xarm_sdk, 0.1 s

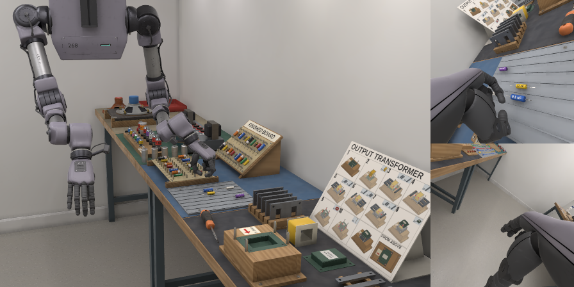R 621 -38 901, 0 -1 -100, 100 0 0, 96, tips 15 -12 123, 26 105 124, 5 106 125, -16 106 122, -40 102 103. L 320 395 857, 0 1 -100, -61 -79 -1, 4, tips 15 -33 108, 22 -60 110, 5 -43 74, -11 -40 66, -27 -38 59. Base. Camera 2176 -24 1516, -94 23 -27, 24 97 1
right.set_servo_cartesian([620.8, -38.2, 901.0, 179.8, 0.7, 90.0])
right.set_gripper_position(850)
right.move_thumb(15.0, -12.1, 123.1)
right.move_index(25.9, 105.4, 124.4)
right.move_middle(5.0, 106.3, 125.3)
right.move_ring(-16.1, 106.2, 121.7)
right.move_little(-39.7, 102.0, 103.2)
left.set_servo_cartesian([320.1, 394.9, 857.2, -179.4, 0.3, -37.5])
left.set_gripper_position(34)
left.move_thumb(15.2, -32.9, 108.2)
left.move_index(22.1, -60.2, 109.7)
left.move_middle(5.0, -43.3, 74.0)
left.move_ring(-11.3, -40.1, 65.7)
left.move_little(-27.1, -37.6, 59.4)
base.move(0.0, 0.0, 0.0)

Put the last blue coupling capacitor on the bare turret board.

right.set_servo_cartesian([620.7, -38.2, 900.9, 179.9, 0.6, 90.0])
left.set_servo_cartesian([334.0, 405.9, 851.2, -177.7, -0.6, -34.2])
left.set_gripper_position(36)
left.move_thumb(15.2, -33.0, 108.2)
left.move_index(22.2, -60.2, 109.7)
left.move_middle(5.0, -43.3, 74.1)
left.move_ring(-11.5, -40.2, 65.4)
left.move_little(-27.1, -37.7, 59.2)
base.move(-0.2, 0.0, 0.0)
